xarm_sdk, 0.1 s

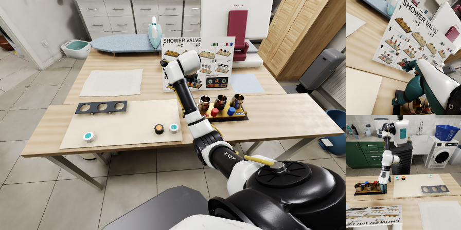R 564 -390 137, 0 0 -100, 77 -64 0, 89, tips 15 -5 125, 24 99 126, 7 99 126, -10 40 66, -21 39 59. Base. Camera 81 -42 630, 54 -32 -78, -48 -88 2
arm.set_servo_cartesian([564.0, -389.8, 137.2, -179.8, -0.2, 50.0])
arm.set_gripper_position(789)
arm.move_thumb(14.8, -5.4, 124.5)
arm.move_index(23.8, 98.9, 125.6)
arm.move_middle(6.6, 98.6, 125.5)
arm.move_ring(-9.6, 39.9, 65.8)
arm.move_little(-21.1, 38.6, 59.4)
base.move(0.0, 0.0, 0.0)

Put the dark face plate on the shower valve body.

arm.set_servo_cartesian([563.9, -389.5, 137.0, -179.9, -0.2, 50.0])
arm.set_gripper_position(790)
arm.move_thumb(15.1, -5.5, 124.5)
arm.move_index(23.8, 99.1, 125.6)
arm.move_middle(6.6, 98.8, 125.5)
arm.move_ring(-9.7, 39.9, 65.8)
arm.move_little(-20.9, 38.6, 59.5)
base.move(0.0, 0.0, 0.2)
